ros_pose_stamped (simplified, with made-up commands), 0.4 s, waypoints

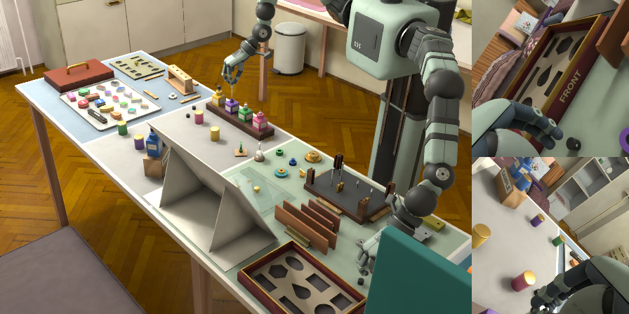R 473 -283 152, 10 -2 -99, 99 -8 10, 3, tips 13 30 105, 20 43 106, 5 48 105, -8 35 50. L 511 598 48, 0 0 -100, -100 -2 0, 26, tips 13 -20 105, 20 -58 105, 5 -59 105, -8 -34 55. Base. Camera 1170 1243 942, -35 -75 -56, -91 42 0
right_pose: {position: {x: 0.4731, y: -0.2834, z: 0.1521}, orientation: {x: 0.734, y: 0.677, z: 0.030, w: 0.043}}
right_gripper: {position: 0.0032}
right_thumb: {thumb_x: 0.0127, thumb_y: 0.0301, thumb_z: 0.1048}
right_index: {index_x: 0.0199, index_y: 0.0434, index_z: 0.1056}
right_middle: {middle_x: 0.0049, middle_y: 0.0485, middle_z: 0.1054}
right_ring: {ring_x: -0.0085, ring_y: 0.0349, ring_z: 0.0500}
left_pose: {position: {x: 0.5114, y: 0.5977, z: 0.0483}, orientation: {x: -0.714, y: 0.700, z: 0.000, w: 0.001}}
left_gripper: {position: 0.0260}
left_thumb: {thumb_x: 0.0126, thumb_y: -0.0198, thumb_z: 0.1047}
left_index: {index_x: 0.0197, index_y: -0.0582, index_z: 0.1052}
left_middle: {middle_x: 0.0052, middle_y: -0.0586, middle_z: 0.1050}
left_ring: {ring_x: -0.0084, ring_y: -0.0336, ring_z: 0.0555}
base: {forward: 0.0000, left: 0.0000, turn_left: 0.000}

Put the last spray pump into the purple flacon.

right_pose: {position: {x: 0.4734, y: -0.2829, z: 0.1185}, orientation: {x: 0.734, y: 0.677, z: 0.026, w: 0.040}}
right_gripper: {position: 0.0000}
right_thumb: {thumb_x: 0.0127, thumb_y: 0.0365, thumb_z: 0.1028}
right_index: {index_x: 0.0192, index_y: 0.0410, index_z: 0.1048}
right_middle: {middle_x: 0.0048, middle_y: 0.0440, middle_z: 0.1036}
right_ring: {ring_x: -0.0084, ring_y: 0.0350, ring_z: 0.0499}
left_pose: {position: {x: 0.5115, y: 0.5978, z: 0.0481}, orientation: {x: -0.714, y: 0.700, z: 0.000, w: 0.001}}
left_thumb: {thumb_x: 0.0128, thumb_y: -0.0196, thumb_z: 0.1051}
left_index: {index_x: 0.0198, index_y: -0.0584, index_z: 0.1052}
left_middle: {middle_x: 0.0052, middle_y: -0.0587, middle_z: 0.1051}
left_ring: {ring_x: -0.0079, ring_y: -0.0336, ring_z: 0.0551}
base: {forward: 0.0001, left: -0.0001, turn_left: 0.000}
